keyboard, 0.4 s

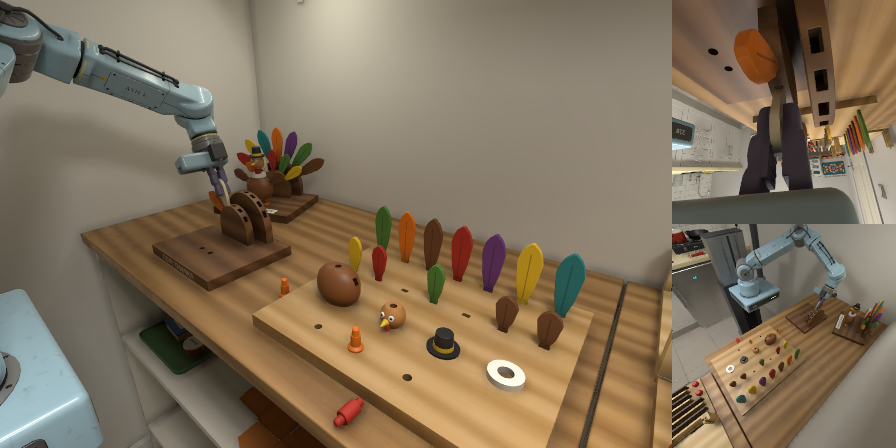R -256 232 784, 32 89 -32, 69 1 72, 6. Base. Camera 363, -1 38 93, 100 1 0

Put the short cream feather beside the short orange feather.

> z15
